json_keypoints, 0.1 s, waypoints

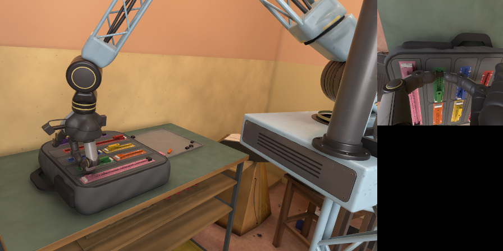R 425 595 817, 15 5 -99, 93 33 16, 17, tips 0 -21 158, 30 124 158, 0 19 161, -30 123 158. Base. Camera -307 629 1184, 85 -44 -30, -43 -90 9
{"arm": {"points": [407.8, 588.2, 936.0, 408.2, 588.6, 814.6, 442.3, 600.7, 820.3], "thumb": [0.0, -21.0, 157.6], "index": [30.3, 123.7, 157.6], "middle": [0.0, 19.0, 160.5], "ring": [-30.3, 123.3, 157.9]}, "base": [0.0, 0.0, 0.000]}

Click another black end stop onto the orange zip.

{"arm": {"points": [410.6, 582.8, 951.9, 410.6, 583.1, 830.5, 445.5, 595.5, 836.3], "thumb": [0.0, -21.4, 157.9], "index": [30.3, 124.2, 156.8], "middle": [0.0, 19.5, 160.0], "ring": [-30.3, 123.9, 157.0]}, "base": [1.2, 0.0, 0.000]}
